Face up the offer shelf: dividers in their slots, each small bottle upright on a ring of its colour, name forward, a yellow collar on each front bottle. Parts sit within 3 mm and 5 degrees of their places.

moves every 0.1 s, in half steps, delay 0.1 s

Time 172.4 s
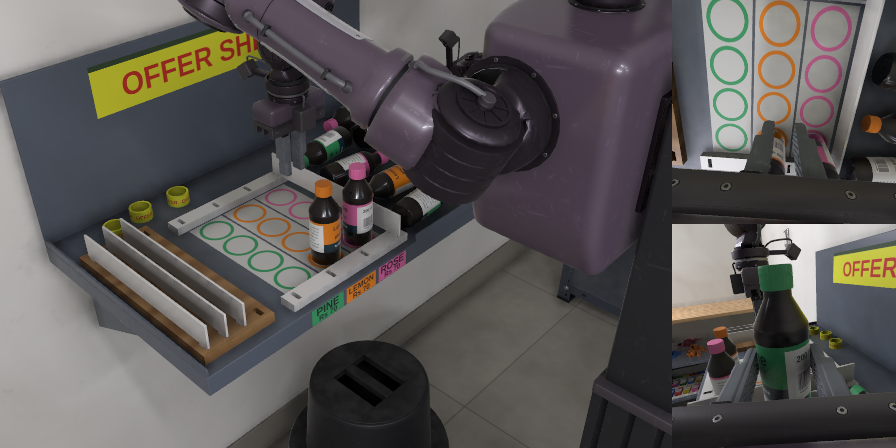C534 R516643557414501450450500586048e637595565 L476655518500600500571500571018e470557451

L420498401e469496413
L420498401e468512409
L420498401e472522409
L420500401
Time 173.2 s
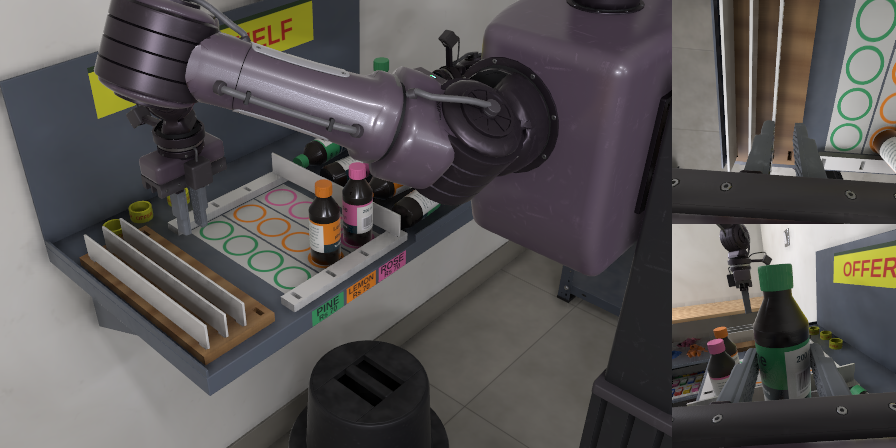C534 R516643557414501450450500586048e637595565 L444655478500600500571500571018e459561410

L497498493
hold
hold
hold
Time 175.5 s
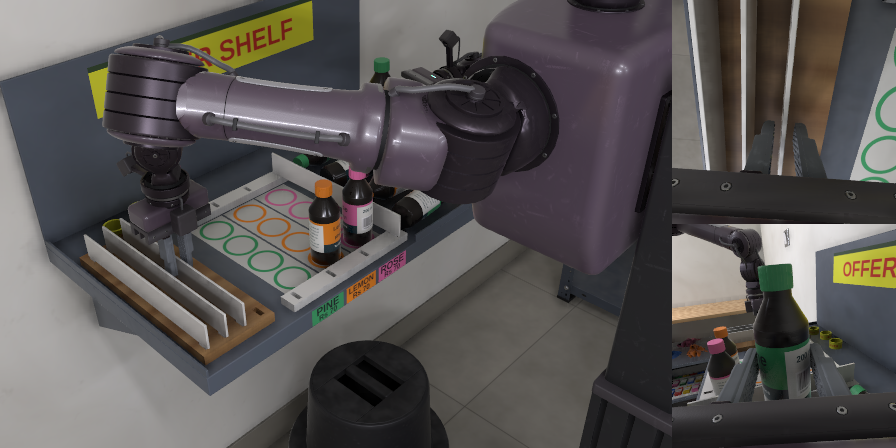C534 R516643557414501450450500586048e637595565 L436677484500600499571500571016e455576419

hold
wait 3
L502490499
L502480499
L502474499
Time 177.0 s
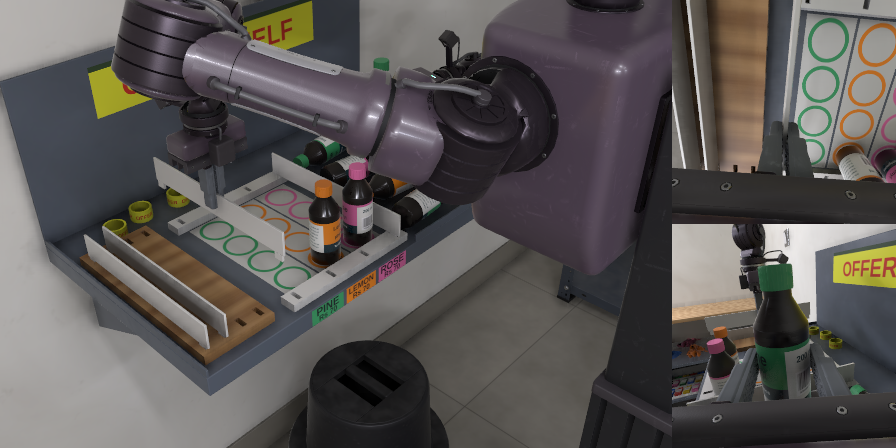C534 R516643557414501450450500586048e637595565 L452654499500600499571501571003e459564428

L575422564e551436564
L575428564e554446563
L574440562e556456562
L567470557e546478560
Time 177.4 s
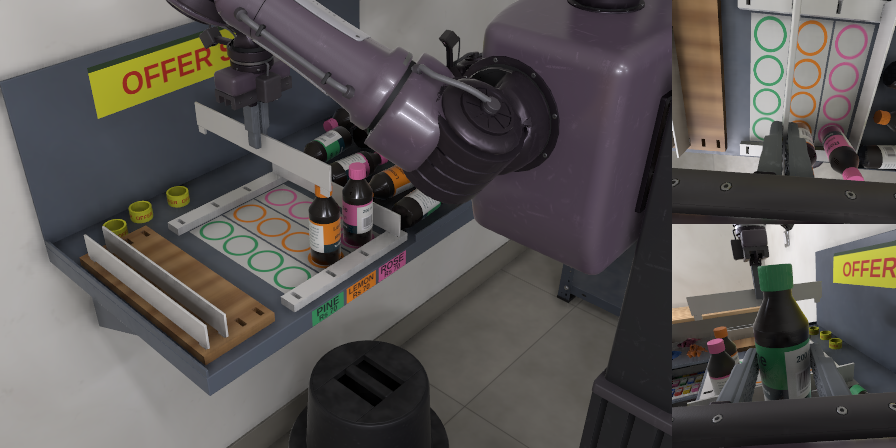C534 R516643557414501450450500586048e637595565 L469637514500600499571501571003e470550441

L556504548
L536542529
L514568511
L502582499
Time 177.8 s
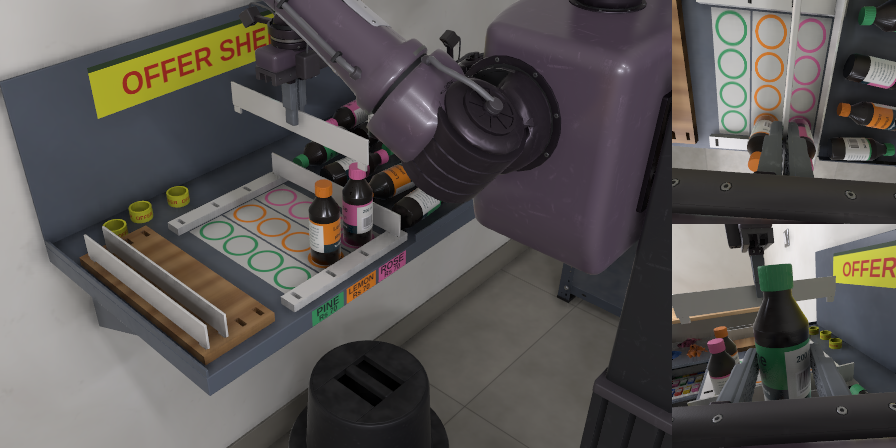C534 R516643558413501450450500587048e637595565 L481637526500600499571501571003e476549452

L500586496
L502584495
L503582496
L501580497500500500500
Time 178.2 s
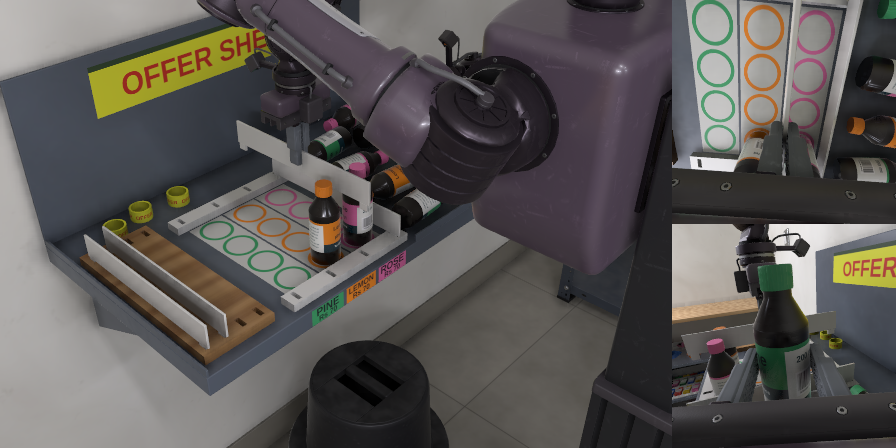C534 R516643557414501450450500586048e637595565 L482657526500600499571501571003e473559456

L498574496
L500552496
L500526496
L500508496
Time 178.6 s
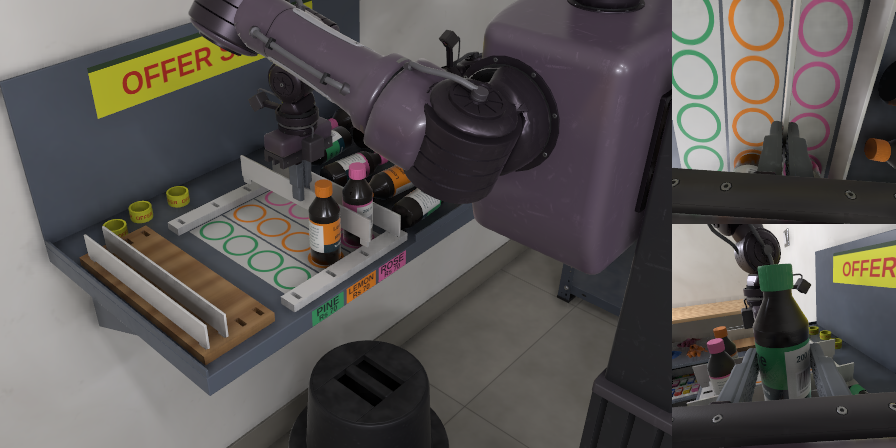C534 R516643558413501450450500587048e637595565 L482672526500600499571501571003e472568460

hold
hold
hold
hold
hold
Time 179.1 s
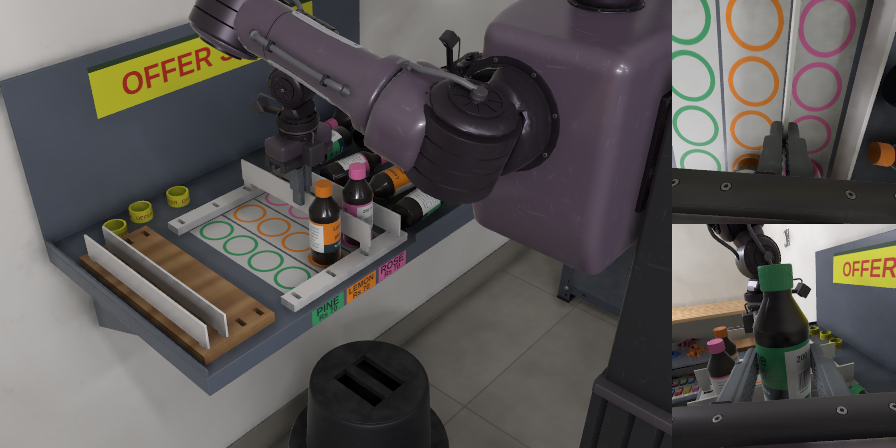C534 R516643557414501450450500586048e637595565 L482674526500600499571501571003e471569460

hold
L498498496
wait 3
L500500496
L500504496
L501510497
L501514497
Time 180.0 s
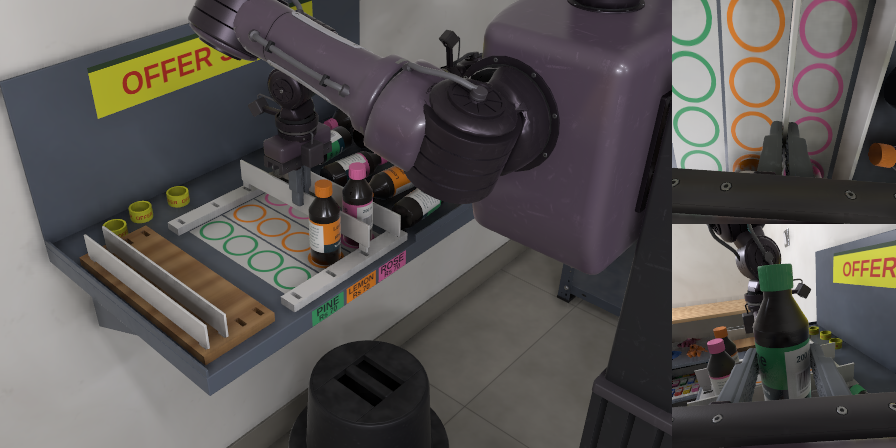C534 R516643557414501450450500586048e637595565 L481674526500600499571501571003e471569460

L500516496
L500514496
L501506497
L501500497
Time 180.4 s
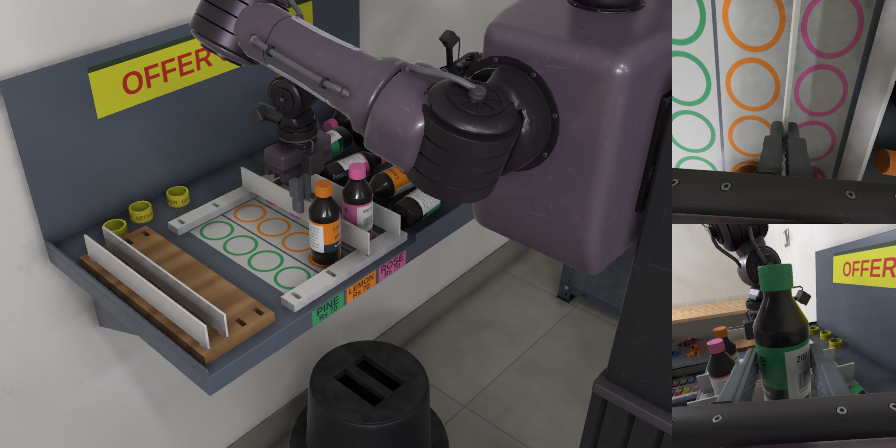C534 R516643557414501450450500586048e637595565 L481678525500600499571501571003e471571461

L501500497
hold
L501502497
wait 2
L501502497501500497515
hold
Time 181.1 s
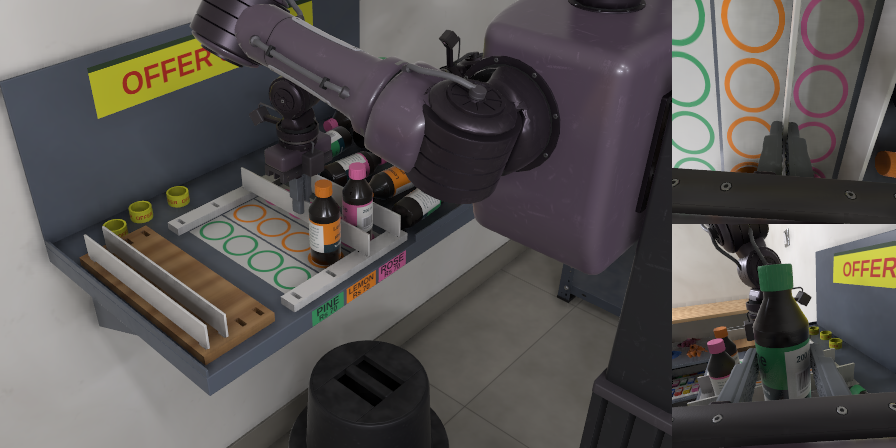C534 R516643557414501450450500586048e637595565 L481678526500600499571501571003e471571461

L500502496500500500500
hold
hold
hold
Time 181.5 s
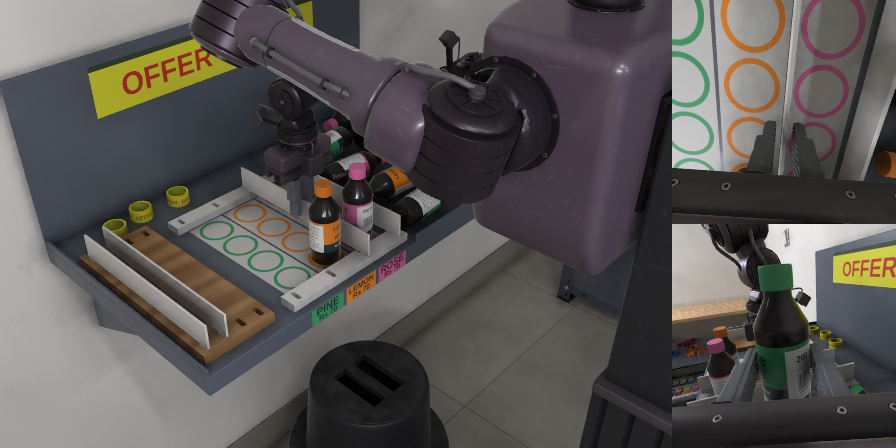C534 R516643557414501450450500586048e637595565 L481679526500600499571501571018e471572461

L501492497
L501482497
L500458496
L497428495
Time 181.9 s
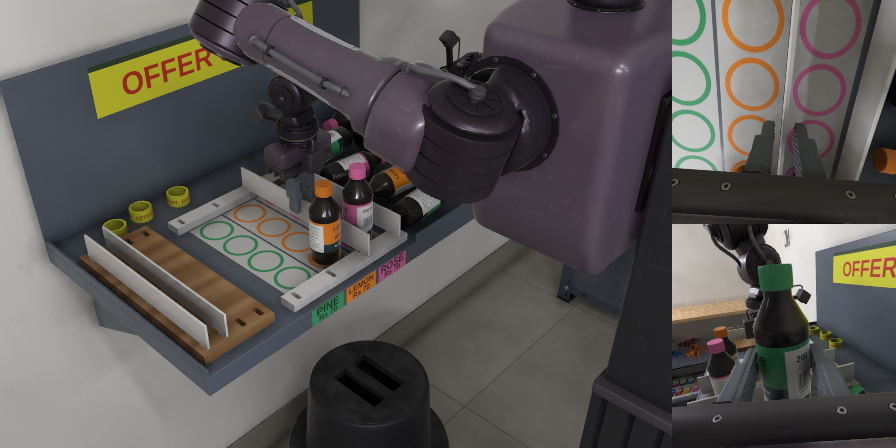C534 R516643557414501450450500586048e637595565 L481676526500600499571500571018e471571461

L486412480
L468412456
L444434429
L426466409e470474414
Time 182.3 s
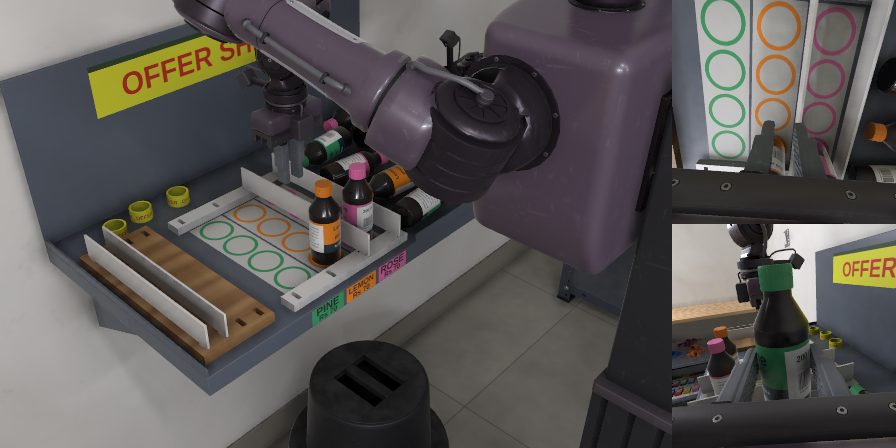C534 R516643558414501450450500586048e637595565 L476658520500600500571500571018e469561452

L417488396e470486408
L416496394e473496406
L416498394e474512404
L417498396e478524407
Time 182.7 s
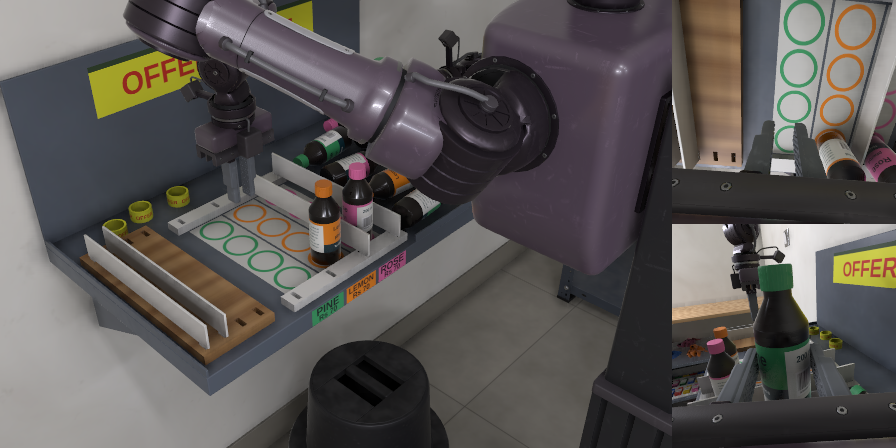C534 R516643557414501450450500586048e637595565 L458655497501600500571500571018e462557430

L418498397e487520413
L421500400e497512424
L438500421
L463498451
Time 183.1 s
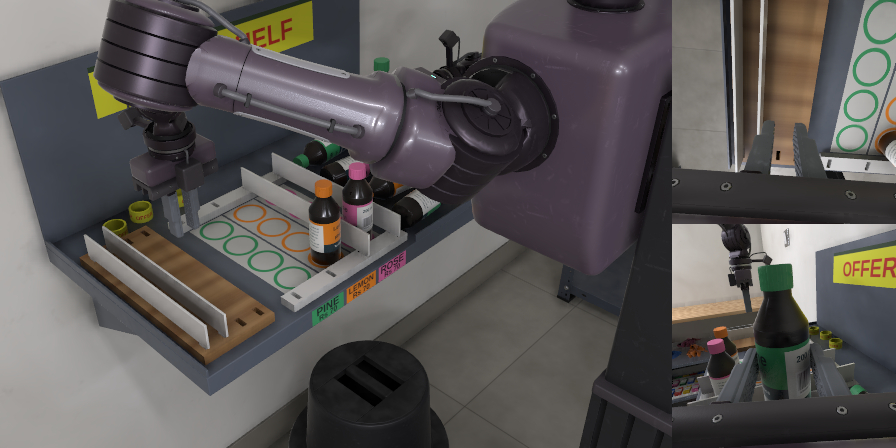C534 R516643557414501450450500586048e637595565 L440655475501600500571500571018e459561409

L483498477499500503500
hold
L502498499
hold
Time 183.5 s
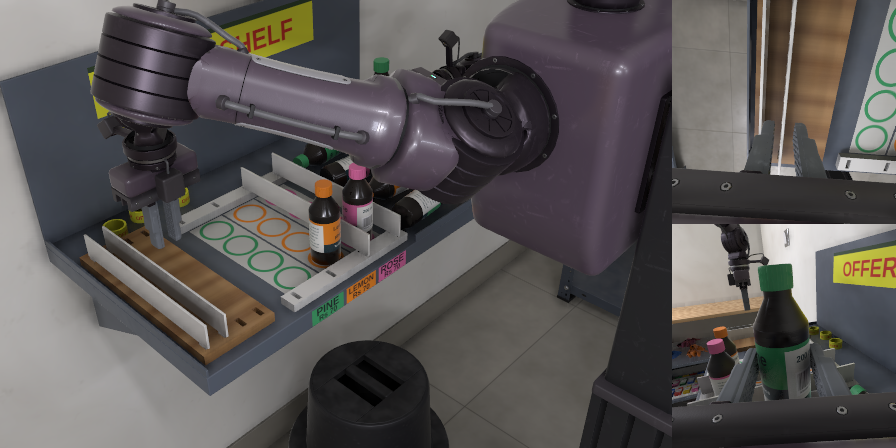C534 R516643557414501450450500586048e637595565 L436655471500600499571500571018e459562404

hold
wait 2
L504500498
hold
hold
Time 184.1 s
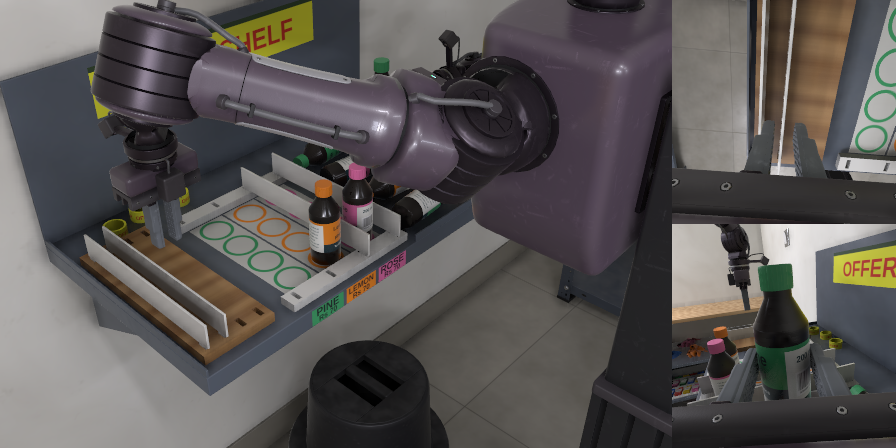C534 R516643557414501450450500586048e637595565 L437655471500600499571501571018e460562404

hold
L498508501
L495520504
L490540511e487528524
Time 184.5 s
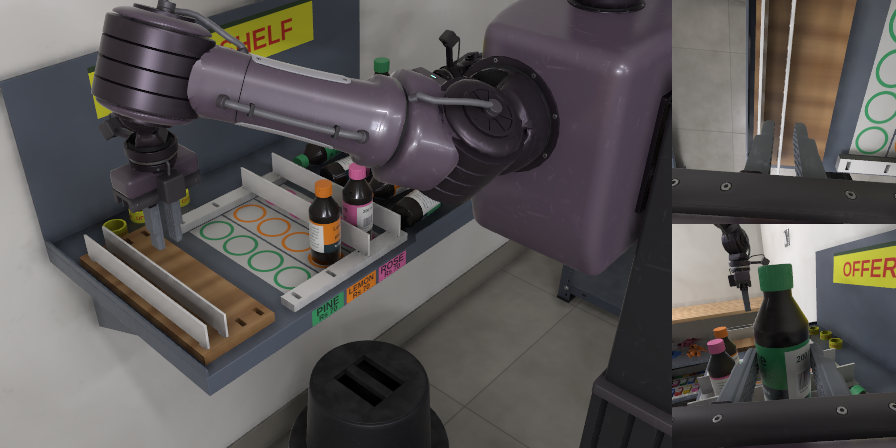C534 R516643557414501450450500586048e637595565 L436656471500600499571501571018e459562405

L482556518e482544528
L480566518e483548535
L480566518e486546536
L484556517e490542534
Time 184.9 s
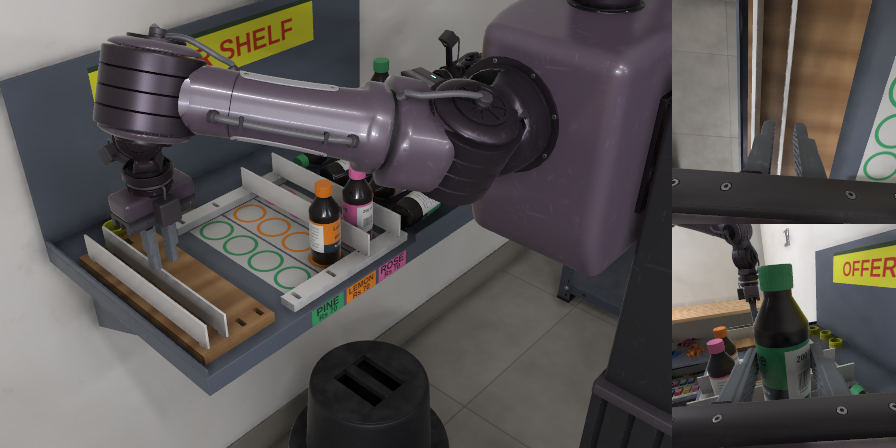C534 R516643557413501450450500587048e637595565 L432669476500600499571501571018e456570410

L488542512
L494522505
hold
hold
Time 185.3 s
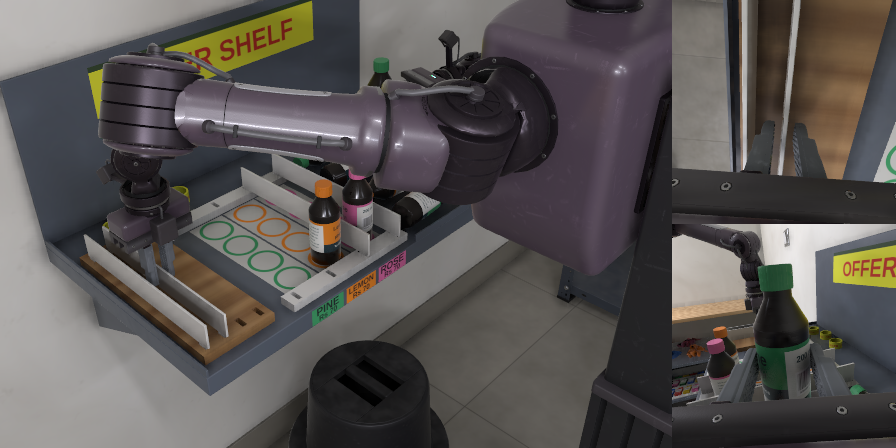C534 R516643557414501450450500586048e637595565 L430677478500600499571501571018e455577415

L501498497502500499482
L502500499
hold
hold
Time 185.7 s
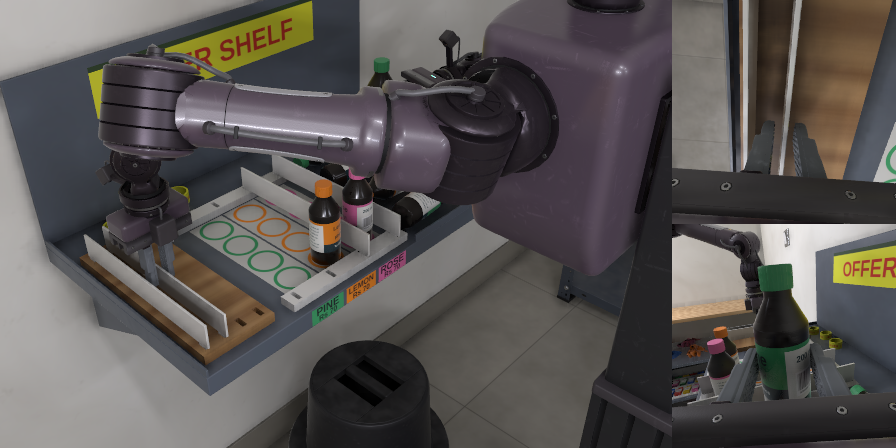C534 R516643557414501450450500586048e637595565 L430678478500600500571500571013e455577415

hold
hold
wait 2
L501488497
L501478497
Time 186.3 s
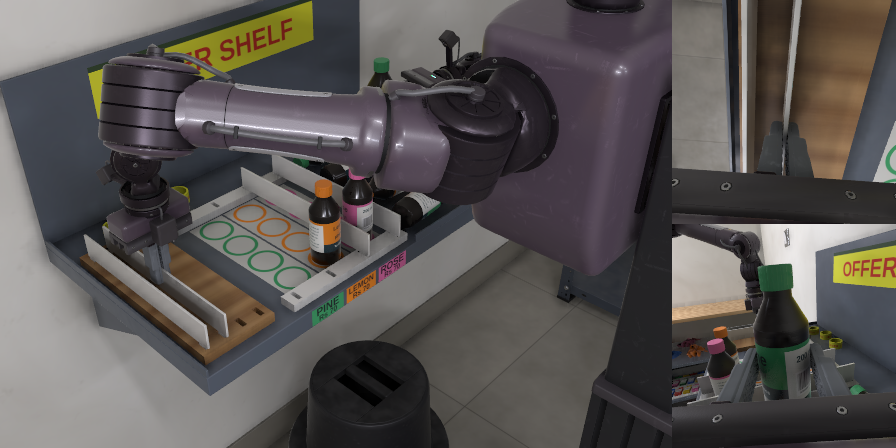C534 R516643557414501450450500586048e637595565 L430678478500600500571500571003e455577415

L502474499
L508478503
L528476522
L551474542
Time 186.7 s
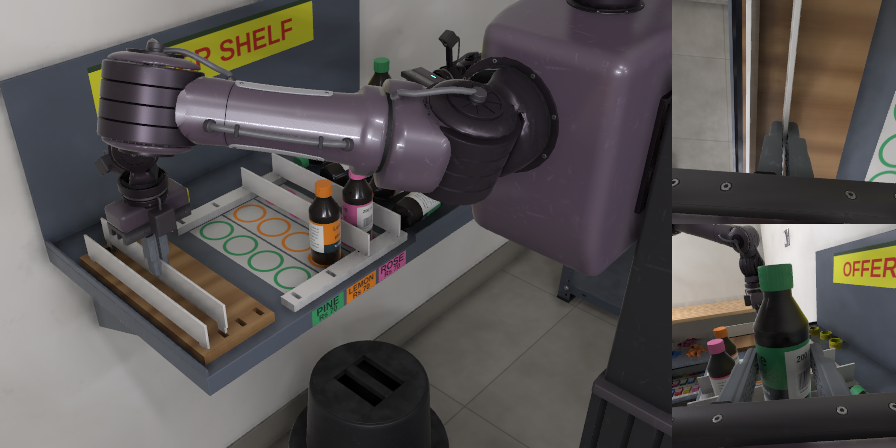C534 R516643557414501450450500586048e637595565 L430673478500600500571500571003e455575414

L573470560
L589470575
L593474580
L593480580e515490583
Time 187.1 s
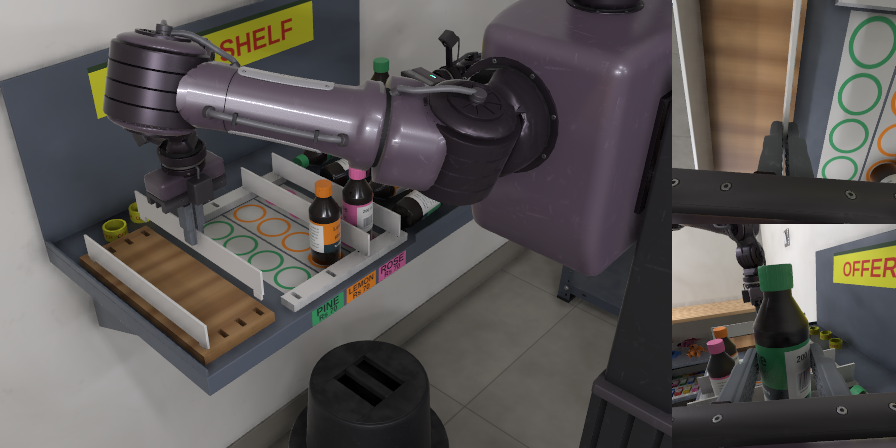C534 R516643557414501450450500586048e637595565 L445667491500600500571500571003e456573422

L591486574e520490584
L581494568500500500500
L557500546
L531504523
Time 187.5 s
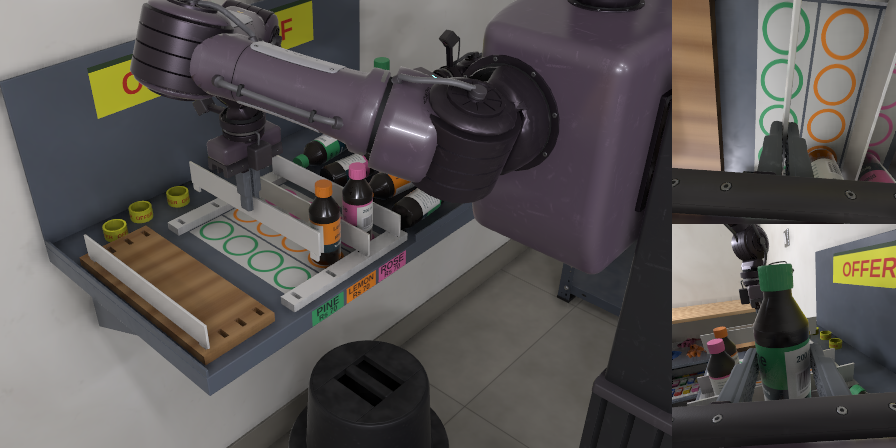C534 R516643557414501450450500586048e637595565 L464664509500600499571501571003e459571439

L511522508
L502540499
L500542496
L501528497
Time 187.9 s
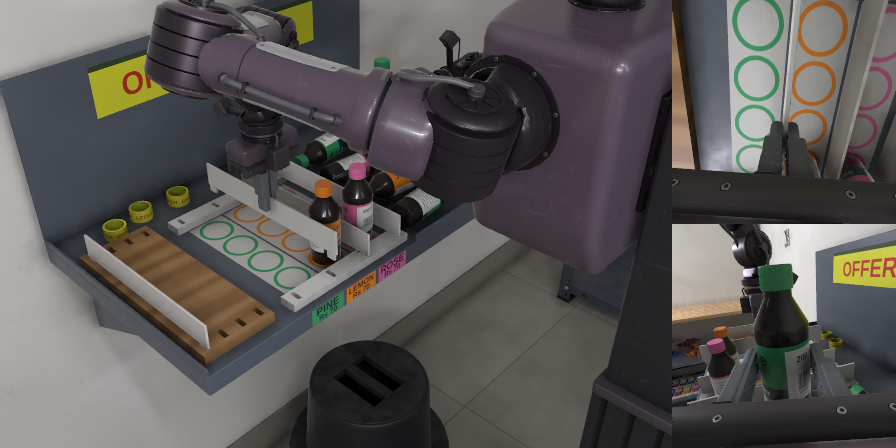C534 R516643557414501450450500586048e637595565 L468669512500600499571501571003e461574444

L500514496
hold
hold
hold
